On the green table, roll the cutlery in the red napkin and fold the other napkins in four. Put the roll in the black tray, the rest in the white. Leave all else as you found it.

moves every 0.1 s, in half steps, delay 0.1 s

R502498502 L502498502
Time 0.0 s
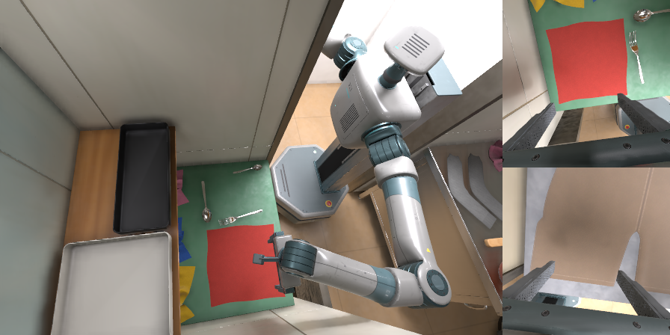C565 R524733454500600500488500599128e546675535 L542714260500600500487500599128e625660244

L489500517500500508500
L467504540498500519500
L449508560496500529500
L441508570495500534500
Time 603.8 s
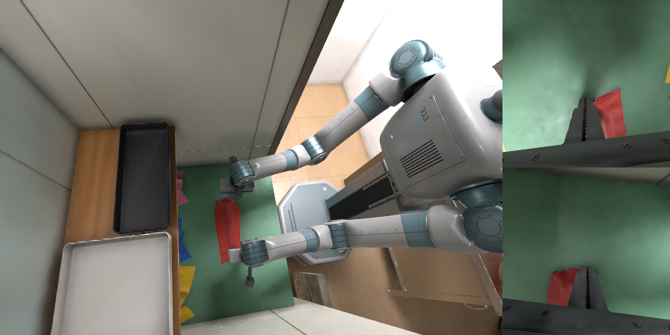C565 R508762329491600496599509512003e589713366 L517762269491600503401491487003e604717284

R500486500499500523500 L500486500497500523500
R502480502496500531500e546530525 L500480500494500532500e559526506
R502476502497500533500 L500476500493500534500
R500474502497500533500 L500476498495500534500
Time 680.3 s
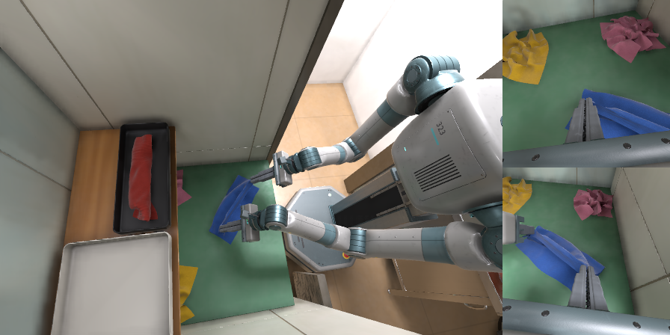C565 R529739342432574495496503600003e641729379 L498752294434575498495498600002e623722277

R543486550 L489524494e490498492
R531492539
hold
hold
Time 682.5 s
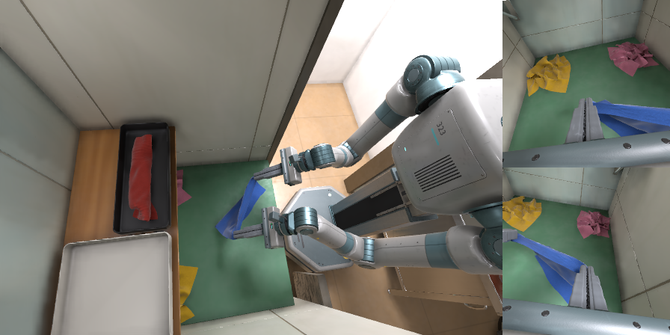C565 R528718337426567496491497600002e635728373 L511725283423564493493503600002e633725269

R492444483500496508500 L529432461498498511500
R492442483500496508500 L529432461498498509500
R493440485500496510500 L529432463496498509500
R493440485500498510500e462490484 L529432465496498509500
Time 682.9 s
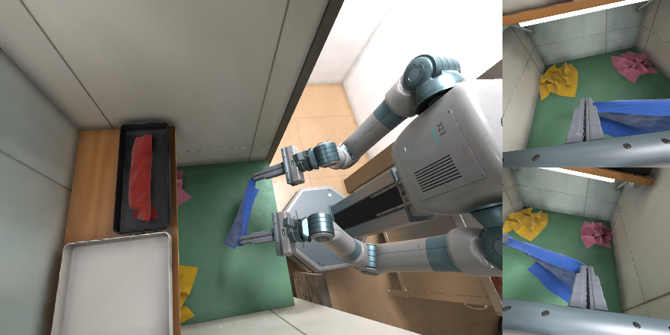C565 R526709333423563493488497599002e630727369 L516713277420560493493503600002e634726264

R493438485500498510500 L529432463498498511500
R493438485500498508500 L529430463498498511500
R493438485502498508500 L531432463498498509500
R493438487502498510500 L531432463498496509500
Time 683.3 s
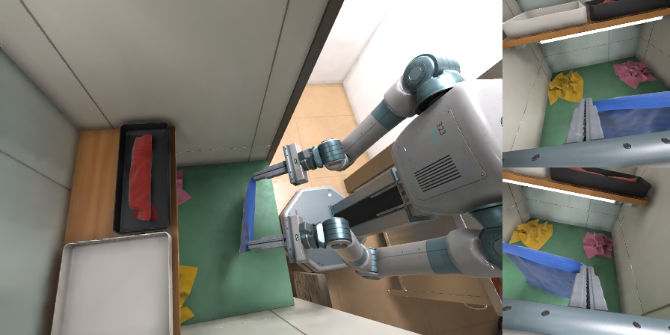C565 R525698329420559490485498599002e623725366 L521701272417555493493502600002e634726260

R494442489502498510500 L529436463498496509500
R497460496 L520454471
R499478504
L503492487496496501500
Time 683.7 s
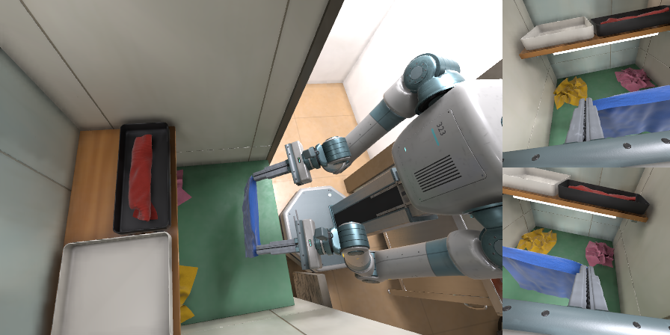C565 R524690325418555487483497598002e618723362 L526692268414551494494502600002e632725257

hold
hold
hold
hold
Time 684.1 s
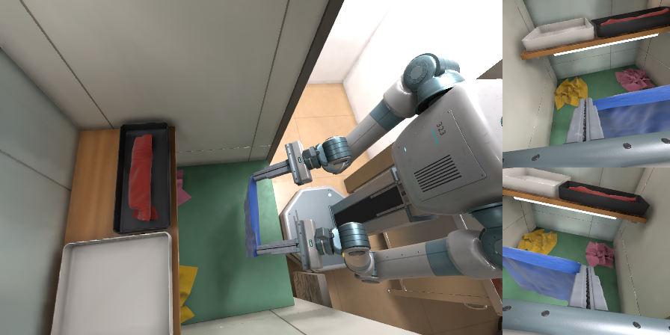C565 R524689325417555487483497598002e617723362 L526691268414551494494502600002e632725257

hold
hold
hold
hold
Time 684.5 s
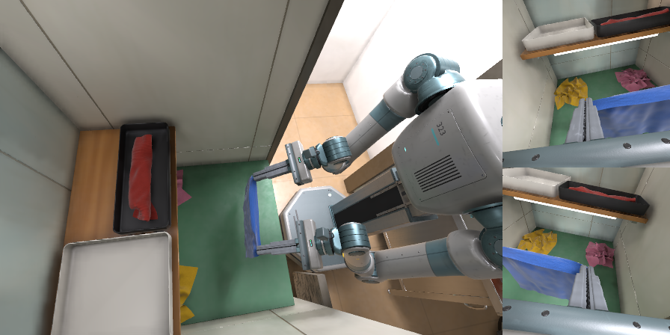C565 R524689325417555487483497598002e617723362 L526691268414551494494502600002e632725257

hold
hold
hold
hold
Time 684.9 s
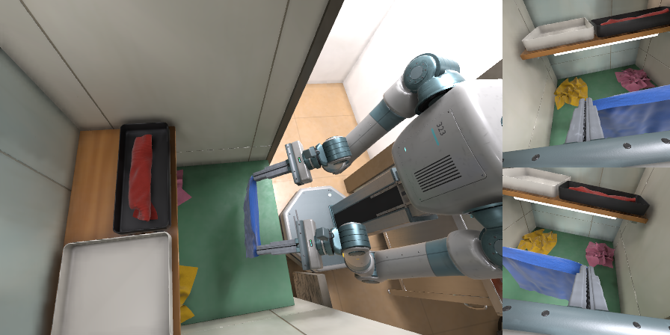C565 R524689325417555487483497598002e617723362 L526691268414551494494502600002e632725257

hold
R493518508500502500500 L502514498498500498500
R488536502498500500500 L501530504499502496500
R481550498496498499500 L496544509503506493500
R479552496496496499500 L492546510502506491500
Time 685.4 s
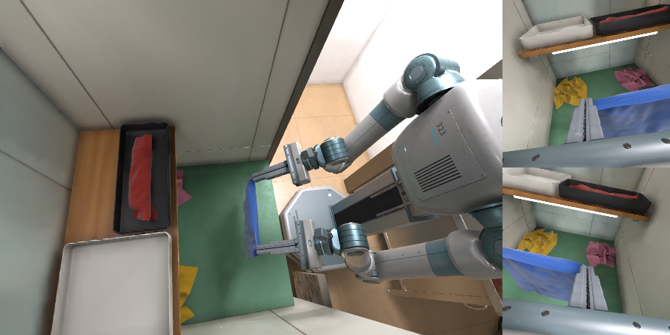C565 R523692325418555486482498598002e619724363 L525694268415552495495502600002e633725257

R472550496 L483546508502504491500
R469550496499498496500 L474546503501502494500
R462546496501500496500 L465546499501500494500
R460544496501500494500 L460546496501500494500
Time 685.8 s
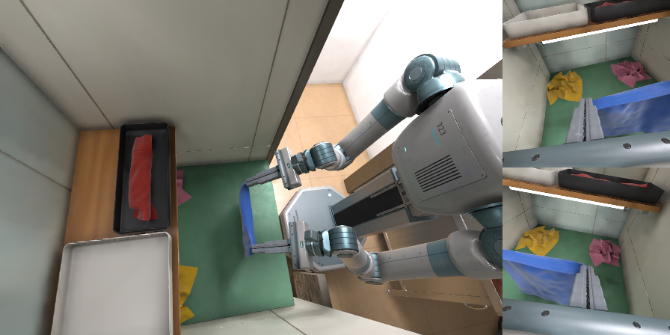C565 R518702324419556484480500598002e622725367 L522702270417556498498500600002e635726256

R458544495501500494500 L458544495501500494500
R456544497501500494500 L458544497499500494500
R458544497501500494500e475494509 L458544497499500494500
R458544497503500495500 L460542496499500494500
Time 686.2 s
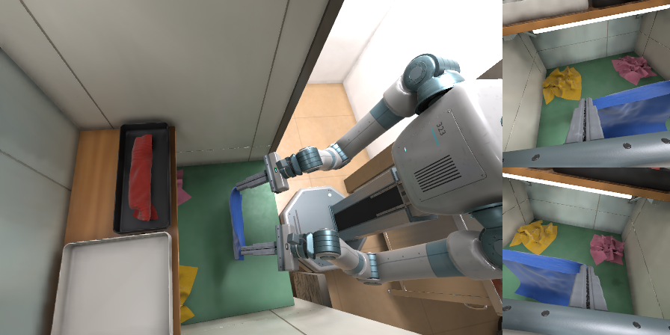C565 R510710323421559484480501598002e619725368 L515711269419559498498500600002e632725255

R458544497503500495500 L460542494501500494500
R458544495501500494500 L458542495501500494500
R458544495501500494500 L458544495501500494500
R458544497501500494500 L458542495499500494500
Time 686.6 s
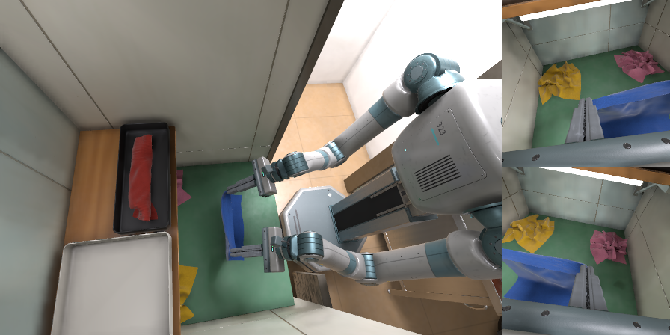C565 R502719322423562485480500598002e615723369 L507719268422563498498500600002e629724255

R460542496501500494500 L460542494499500494500
R462540496501500494500 L462540496499500494500
R465536497501500496500 L466538495501500496500
R469536498501500496500 L471534496501500496500
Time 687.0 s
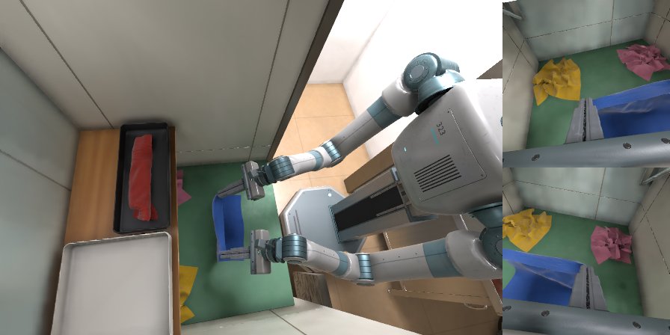C565 R494727321426566485481501598002e610722368 L499727267425566498498500600002e624722255

R473534498501500496500 L472534496501500496500
R475532497501500494500 L475530497499500494500
R479530498501500494500 L479530498499500494500
R484532499501500496500 L485530499499500494500
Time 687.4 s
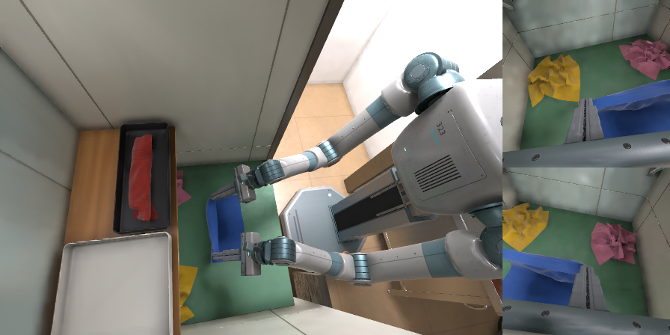C565 R488733320428568485481501598002e606720367 L493734266427568499498500600002e620721255

R494532501501500496500 L496532499
R504532501501500496500 L504532499499498496500
R517532503503500493500 L516534501501498494500
R524532505 L523530503501500494500
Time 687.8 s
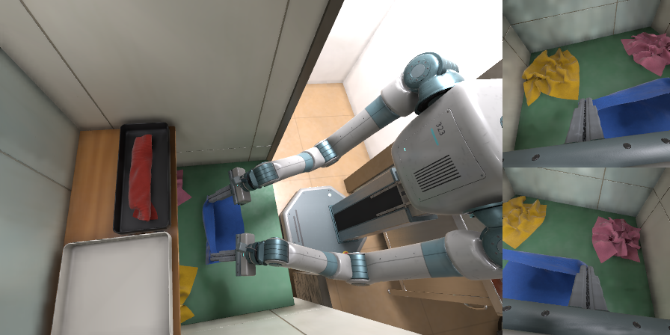C565 R486740320430570486481501598002e605720367 L491740266429570498498500600002e619720255

R528530506501500496500 L529530504
R532528506 L533528503499500496500
R536526505502500498500 L536526505
R538524506502500498500 L538524504499500496500
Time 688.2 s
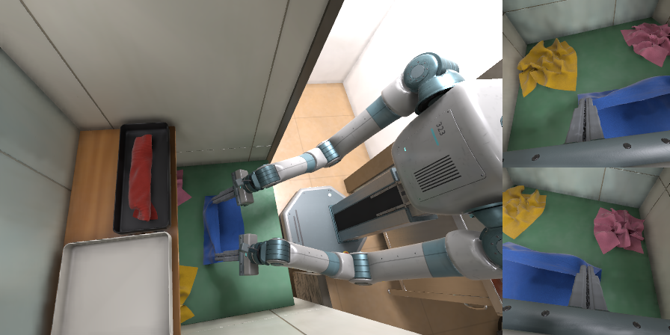C565 R491746320433573486481501598002e609721368 L496746267431573499498500600002e623722256

R540522506 L540524506
R540522506501500496500 L538522504
R540524506 L540524506500500498500
R536522507 L536520505
